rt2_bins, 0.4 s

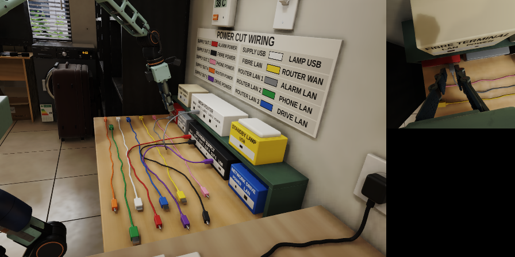R 611 358 817, 33 4 -94, 10 -100 0, 24. Camera 307 -653 1129, 36 86 -36, 93 -36 8

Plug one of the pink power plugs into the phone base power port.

0 125 129 168 126 127 188 218
